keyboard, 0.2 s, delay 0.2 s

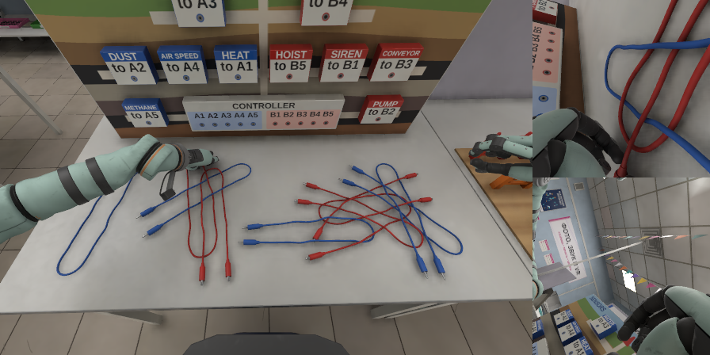R 301 255 228, -68 50 54, -62 -79 -4, 7, tips 15 25 90, 15 54 92, 5 36 62. L -181 503 416, -22 87 45, -90 0 -44, 7, tips 14 -25 91, 15 -53 92, 5 -37 62. Base. Head 0 41. Camera 505, 0 80 59, 100 0 0

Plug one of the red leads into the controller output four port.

L> f1
